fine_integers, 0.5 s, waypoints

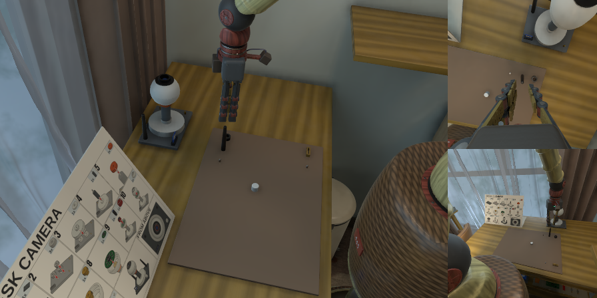R 522 -316 154, 1 0 -100, 12 -99 0, 28. Camera 542 537 829, -2 -72 -69, -100 -4 6
52223,-31641,15370,-31347,-1899,-147,2795

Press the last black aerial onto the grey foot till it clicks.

52158,-31584,13380,-31393,-1895,-105,2794
